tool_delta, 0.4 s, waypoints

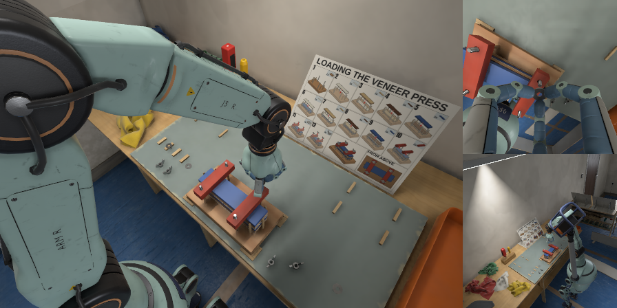R 37 566 336, 0 100 -1, 74 -1 -67, 17, tips 0 -18 132, 14 8 133, -14 8 133. Base. Camera 741, -6 79 61, 100 7 0

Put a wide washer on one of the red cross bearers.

R500502509500500500485t500503498i495498497m505497497 B500500500
